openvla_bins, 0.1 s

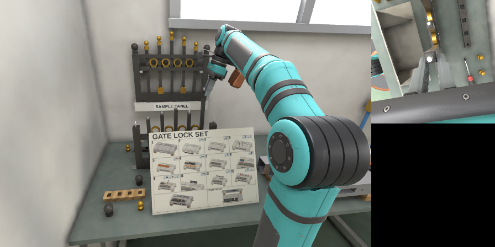R 90 -132 812, -33 87 37, -14 -44 89, 15. Base. Camera 615, 3 -90 -44

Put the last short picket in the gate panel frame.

128 135 131 128 128 128 14 128 128 128
